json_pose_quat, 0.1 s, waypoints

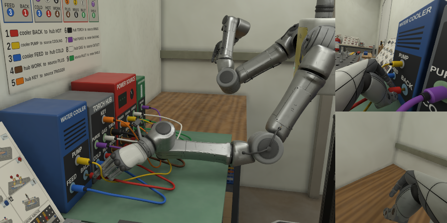R 505 -441 293, 37 21 -91, 43 -90 -3, 18, tips 15 27 134, 16 75 136, 7 47 80, -11 43 71. L 735 595 65, 74 19 -64, 0 -96 -28, 3, tips 16 -37 134, 18 -64 136, 7 -48 68, -11 -47 60. Base. Camera 330 1410 507, 22 -94 -27, -97 -23 0
{"right": {"position": [0.505, -0.441, 0.293], "rotation": [0.062, -0.952, -0.215, -0.207], "gripper": 0.018, "thumb": [0.015, 0.027, 0.134], "index": [0.016, 0.075, 0.136], "middle": [0.007, 0.047, 0.080], "ring": [-0.011, 0.043, 0.071]}, "left": {"position": [0.735, 0.595, 0.065], "rotation": [0.129, -0.904, 0.056, -0.404], "gripper": 0.003, "thumb": [0.016, -0.037, 0.134], "index": [0.018, -0.064, 0.136], "middle": [0.007, -0.048, 0.068], "ring": [-0.011, -0.047, 0.060]}, "base": [0.000, 0.000, 0.000]}

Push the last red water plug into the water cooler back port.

{"right": {"position": [0.504, -0.442, 0.293], "index": [0.016, 0.076, 0.136], "ring": [-0.011, 0.043, 0.070]}, "left": {"position": [0.739, 0.595, 0.065], "rotation": [0.128, -0.903, 0.054, -0.406], "gripper": 0.000, "thumb": [0.019, -0.063, 0.124], "index": [0.022, -0.037, 0.123], "middle": [0.007, -0.049, 0.068]}}
